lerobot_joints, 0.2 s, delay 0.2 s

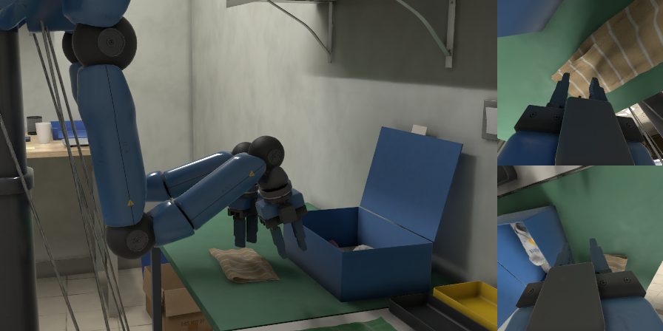R joints -6 0 122 1 -105 97, 469 -173 914, 29 5 -96, -96 2 -29, 37. L joints -15 7 103 0 -110 -40, 460 117 847, 0 0 -100, -81 -58 0, 40. Torso joints 687. Base. Camera -41 -1387 1334, 31 93 -18, 95 -32 0
{"right_j1.pos": -5.7, "right_j2.pos": 0.0, "right_j3.pos": 122.4, "right_j4.pos": 1.0, "right_j5.pos": -105.2, "right_j6.pos": 97.0, "right_grip.pos": 39, "left_j1.pos": -14.6, "left_j2.pos": 7.0, "left_j3.pos": 103.3, "left_j4.pos": -0.1, "left_j5.pos": -110.2, "left_j6.pos": -40.0, "left_grip.pos": 43, "t1.pos": 687.0, "forward.pos": 0.0, "left.pos": 0.0, "turn_left.pos": 0.0}

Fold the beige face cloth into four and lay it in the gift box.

{"right_j1.pos": 1.9, "right_j2.pos": -1.6, "right_j3.pos": 127.9, "right_j4.pos": 3.3, "right_j5.pos": -102.8, "right_j6.pos": 89.2, "right_grip.pos": 39, "left_j1.pos": -17.5, "left_j2.pos": 6.8, "left_j3.pos": 103.5, "left_j4.pos": 0.3, "left_j5.pos": -110.5, "left_j6.pos": -20.4, "left_grip.pos": 43, "t1.pos": 687.0, "forward.pos": 0.0, "left.pos": 0.1, "turn_left.pos": 0.0}
